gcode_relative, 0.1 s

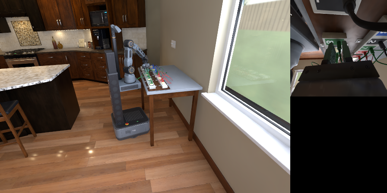R 326 64 889, 1 -34 -94, 100 6 -1, 21. Base. Camera -355 -1822 1499, 29 85 -45, 94 -34 -4

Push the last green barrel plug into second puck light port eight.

G91 G1 X4.5 Y0.5 Z13.2 A1.0 B0.3 C-1.2 S21.4
